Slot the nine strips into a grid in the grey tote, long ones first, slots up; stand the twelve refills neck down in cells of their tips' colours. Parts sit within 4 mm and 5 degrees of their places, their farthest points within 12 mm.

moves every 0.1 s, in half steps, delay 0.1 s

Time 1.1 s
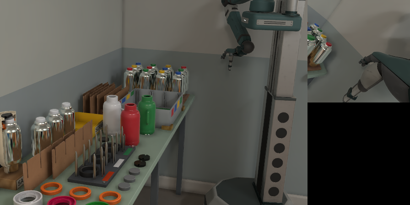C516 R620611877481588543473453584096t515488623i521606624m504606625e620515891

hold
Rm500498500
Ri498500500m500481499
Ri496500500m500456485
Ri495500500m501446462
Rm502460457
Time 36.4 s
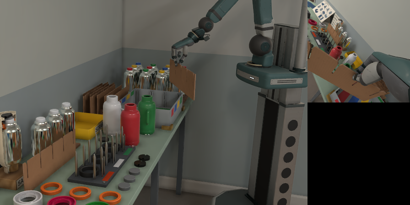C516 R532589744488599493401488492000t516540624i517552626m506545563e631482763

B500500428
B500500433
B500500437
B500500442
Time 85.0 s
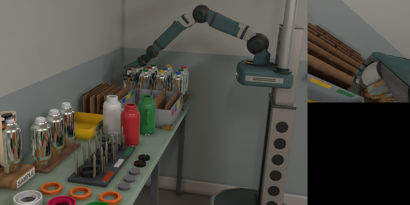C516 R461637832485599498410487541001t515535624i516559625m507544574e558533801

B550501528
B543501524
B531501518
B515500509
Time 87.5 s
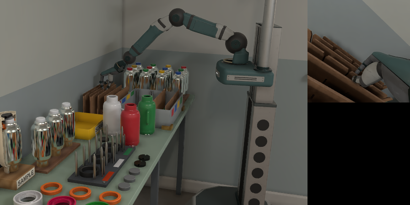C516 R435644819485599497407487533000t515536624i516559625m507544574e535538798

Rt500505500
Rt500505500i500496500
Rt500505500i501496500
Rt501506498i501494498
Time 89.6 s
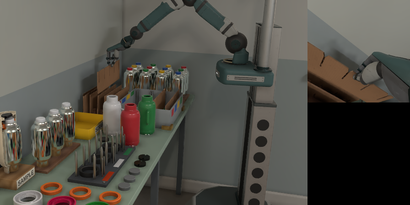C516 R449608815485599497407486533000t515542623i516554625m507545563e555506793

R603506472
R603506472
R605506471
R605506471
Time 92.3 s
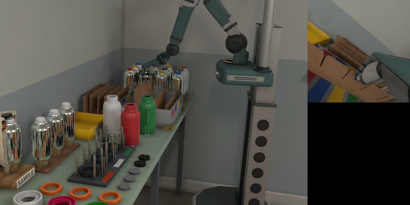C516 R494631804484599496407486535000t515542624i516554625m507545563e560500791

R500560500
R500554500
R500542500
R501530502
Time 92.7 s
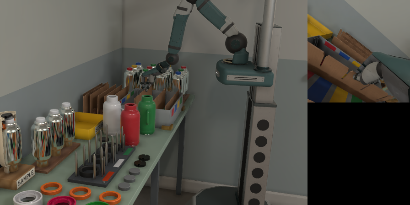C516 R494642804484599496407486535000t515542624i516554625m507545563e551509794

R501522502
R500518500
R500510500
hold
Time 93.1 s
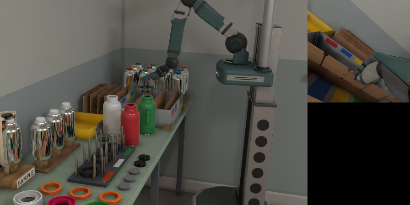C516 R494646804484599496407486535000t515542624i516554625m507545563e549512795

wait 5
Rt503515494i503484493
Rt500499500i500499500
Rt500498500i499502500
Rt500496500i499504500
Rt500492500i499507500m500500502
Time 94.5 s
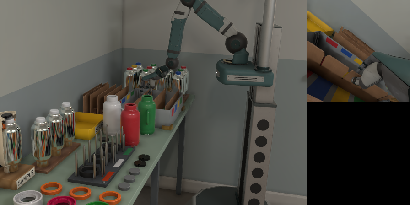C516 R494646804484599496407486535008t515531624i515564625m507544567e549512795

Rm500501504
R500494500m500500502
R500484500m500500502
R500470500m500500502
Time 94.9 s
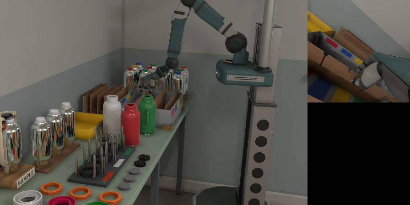C516 R494645804484599496407486535009t515530624i515563625m506544572e550511794

R500456500m500500502
R501454502
R501464502500500500500
R500478500
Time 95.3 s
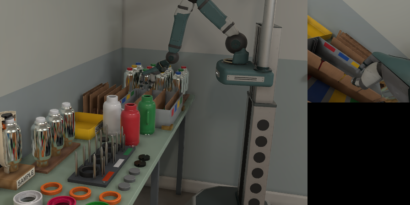C516 R494636804484599497407486535009t515530624i515563625m506544574e556504793

hold
hold
hold
hold
R486500503t500503500i501496500
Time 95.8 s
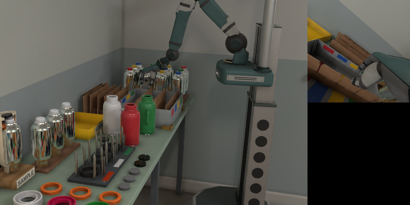C516 R494635804484599497407486535009t515530624i515563625m506544574e557503792

R469500508
R447500513t499503500i500496500
R427498517t500501500i499500500
R412498520t501506499i501493498m500500499
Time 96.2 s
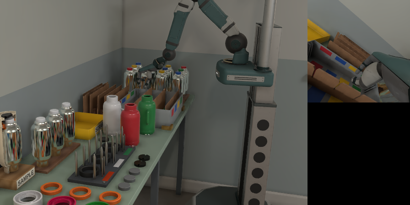C516 R486635806484599496407486535004t515533624i516559625m506544574e554506793

R401498522500498500500t500502500i500499500m500499500
R398498523t500508498i501492498m500500499
R397498526t499498501i499503501m500500501
R397498526t501507498i501493498m500500499
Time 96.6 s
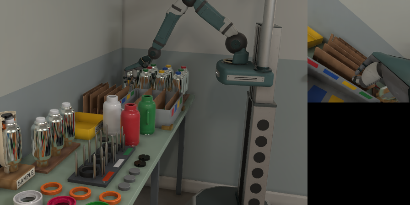C516 R464634811485599496407487534000t515538623i517554624m506544573e547515795

R396498524t500497501i499505501m500500501
R396500524t500497501
R398502525
R408508524
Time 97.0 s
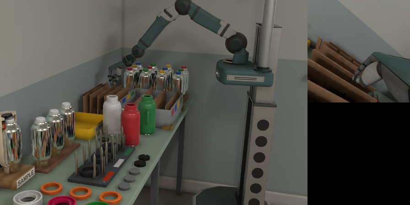C516 R441634816485599496407487534000t515536624i516558625m506544574e538528796

R422512521503498501500
R444514515
R463512510501500502500
R483506506
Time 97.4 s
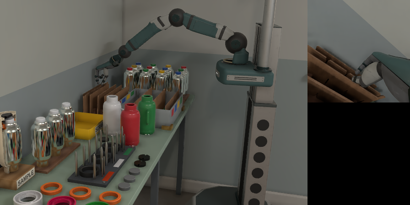C516 R426637820485599497406487533001t515535624i516559625m506544575e533541798

hold
R500500500
hold
hold
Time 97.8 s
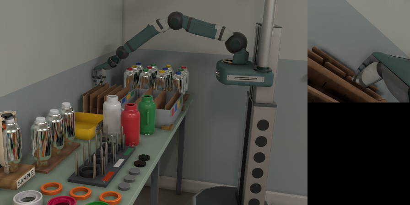C516 R424637820484599497407486533001t515535624i516559625m506544575e533542798

hold
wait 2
R501510502
R501520502
R501524502499502498500
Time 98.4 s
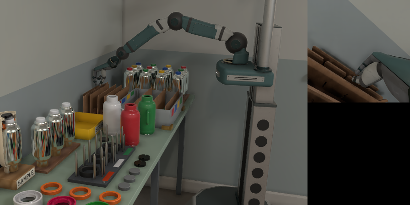C516 R425640820484599497407486533001t515535624i516559625m506544575e533544798

R500522500
R498518501
R500516500500500500500
R500510500
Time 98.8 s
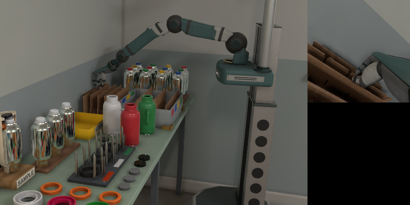C516 R424644820485599496407487534001t515536624i516559625m506544575e532547798

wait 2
Rt500498501
Rt500504501i501497501
Rt500504500
Rt500506500i501495500
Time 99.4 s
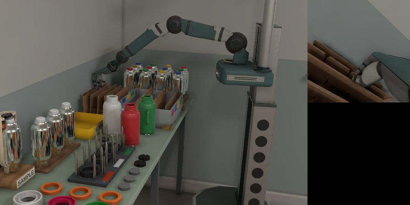C516 R424644820485599496407487534000t515538625i516558626m506544575e532548798

Ri500493499
Rt501512496i502487495m500500498
Rt503524489i505476488m500500497
R500498500t504533482i506469482m500500497
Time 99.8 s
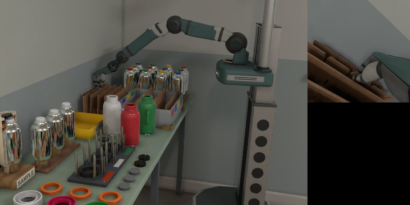C516 R425644820485599496407487534000t515540625i517554626m506544573e532547798

R500486500m500500497
R500472500t505532483i507469482m500500497
R500460500m500500497
R502452499m500500497
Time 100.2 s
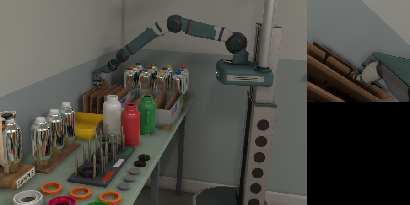C516 R424640820485599496407487534000t515542624i516554625m506544569e533544798

R504434499
R507418497m500500497
R507404497
R514402497m500500497
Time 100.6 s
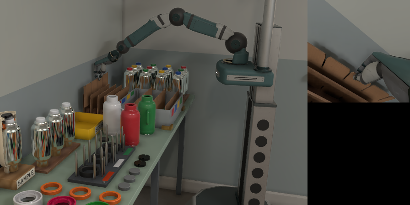C516 R426625820485599496407487534000t515542624i516554625m506544566e537532797

R535416491
R558438485
R581470478500500500500m500501498
R595494473
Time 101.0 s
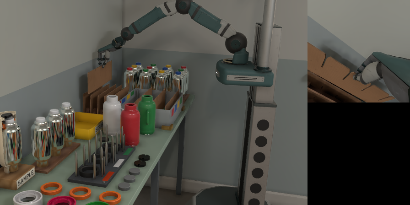C516 R435608818484599496407487534000t515542624i516554625m507544564e547514794

R601504473
R603506472
R603508472
R599510474
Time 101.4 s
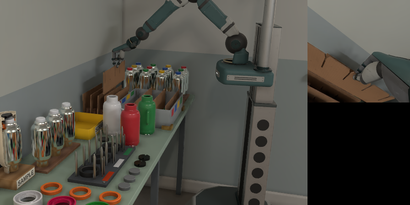C516 R457609812484599496407486534000t515542624i516554625m507545562e559501791

R581524478
R560536484
R531540491
R509534496
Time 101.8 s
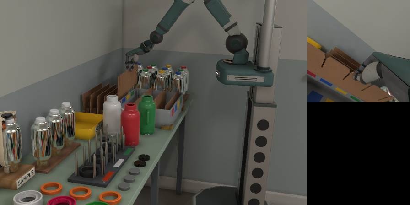C516 R473615808484599496407486534000t515542624i516554625m507545562e563499790

R500520500
hold
hold
hold
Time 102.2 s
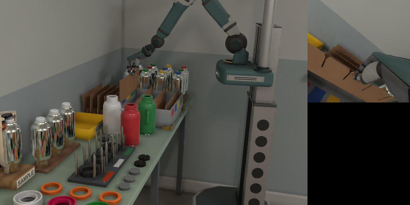C516 R474618808485599496407487534000t515542624i516554625m507545562e561500791

hold
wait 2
R500508500
R500518500498502501500
R500522500
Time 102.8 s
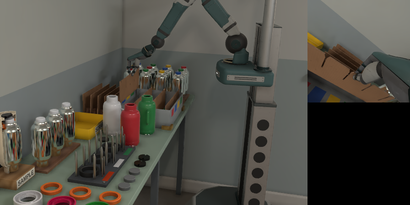C516 R474620808485599496407487534000t515542624i516554625m507545562e560501791

R500524500
R500532500
R500540500
R500552500
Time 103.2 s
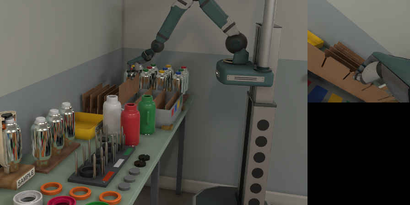C516 R474627808485599495407487534000t515542624i516554625m507545562e555505792

R501560502
R501560502
R500556500
R500544500
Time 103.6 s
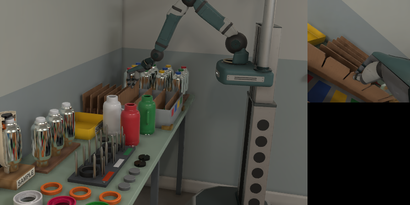C516 R474640808485599496407487535000t515542624i516554625m507545562e548513794

R500532500
R503522501
R502516499
R500510500
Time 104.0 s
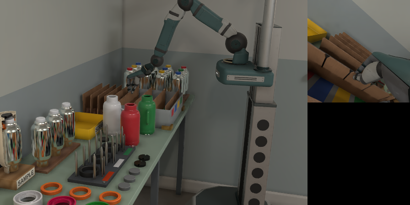C516 R474646808485599496407487535000t515542624i516554625m507545562e545517795

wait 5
Rt502517493i503483493
Rt501500500i500499500
Rt500498500i500502500
Rt500496500i500504500
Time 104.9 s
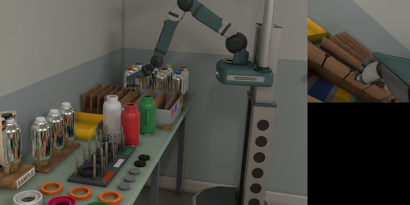C516 R474646808484599496407487535000t515540624i516556626m507545562e545518795

hold
hold
Rt500498500m500500502
Rt500498500m500499507
R500492500m500499505
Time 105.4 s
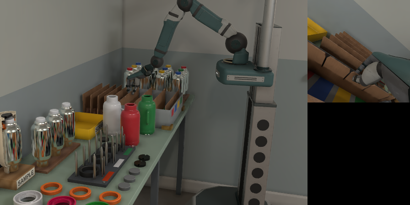C516 R474646808485599496407487535000t515537624i516559626m507545564e545518795

R500478500m500499507
R498456501m500500505
R493436505m500500505
R474448512502500499500
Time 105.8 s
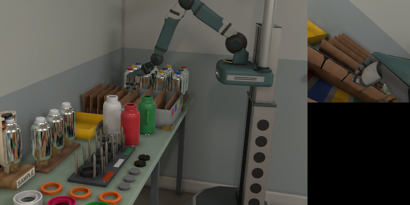C516 R473639808484599496407487535001t515536624i516559626m507544572e549511794

R448486520502498499500
R439514521
R450518515
R473510508501500502500
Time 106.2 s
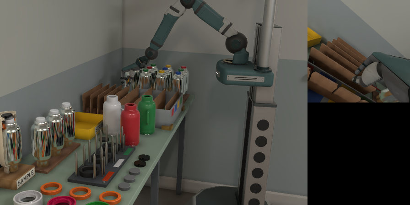C516 R463637812485599497407487534001t515536624i516559626m507544574e546516795

R491502504
hold
hold
hold
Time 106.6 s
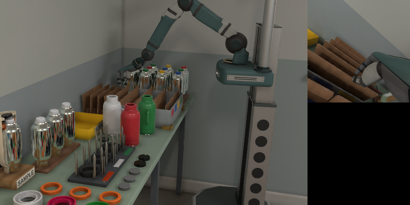C516 R461637812485599497407486534001t515536624i516559626m507544574e545517795

hold
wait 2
R500510500
R500520500
R498524501
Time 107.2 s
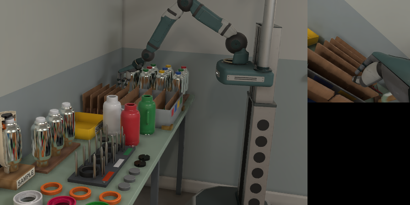C516 R461640812485599497407486534001t515536624i516559626m507544574e544518796

R498522501499500498500
R500520500
R500516500
hold
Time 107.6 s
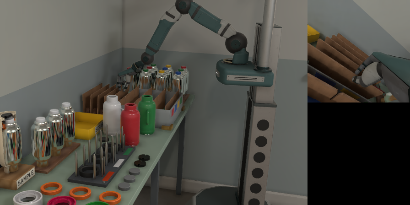C516 R460644812485599497407487534001t515536624i516559626m507544574e542522796

hold
hold
Rt500504500i500494500
hold
Rt501504500i501493499
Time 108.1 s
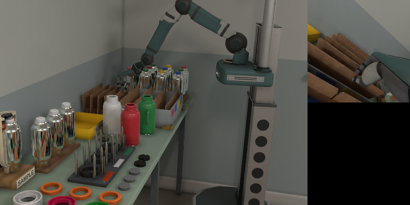C516 R460644812485599497407487534000t515537624i516556626m507544574e542522796

Rt501501500i501496499
Rt501512496i502486495m500500499
Rt503524489i505475488m500500497
Rt504532483i507468482
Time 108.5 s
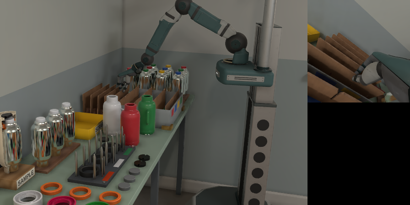C516 R460644812485599497407487534000t515539624i516552626m507544573e542522796

R500488500m500500497
R500472500m500500497
R502462499i507468482m500500497
R500454500m500500497
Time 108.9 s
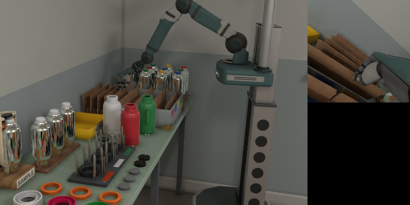C516 R460640813485599497407487534000t515540623i516552626m507544569e544518796

R500444500
R500430500m500500497
R502412499
R504402500t505530485m500500497
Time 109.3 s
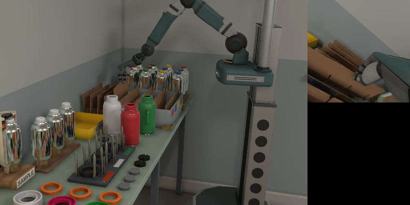C516 R460627813485599497407487534000t514541623i516552626m507544566e552509794

R518416513493508494500
R537436529488516485500
R560466546480526475500m500501499
R576490559476534471500
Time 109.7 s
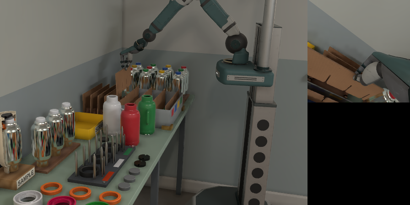C516 R467610817492599491409496542000t514541623i516552626m507544563e562500794

R582500565475536469500
R584504565475538469500
R581506563477542472500
R576510561478544476500
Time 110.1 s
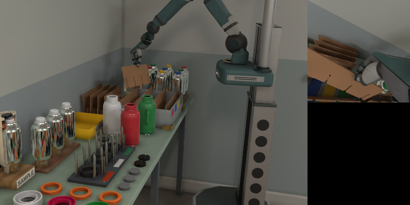C516 R485610829509596473427525564000t514540623i516552626m507545563e567498799

R572514556480546480500
R568518551480548482500
R568518549481548484500
R565518548484550485500
